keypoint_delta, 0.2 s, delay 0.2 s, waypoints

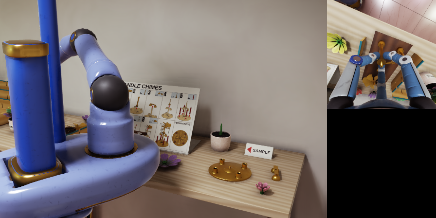R -511 491 1485, 0 100 0, -81 0 59, 8, tips 0 -13 146, 11 6 146, -10 6 146. Base. Camera 598, 0 27 96, 100 -1 0

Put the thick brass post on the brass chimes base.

R514439496494501505507501495t500508497i491494495m507496496 B500500500
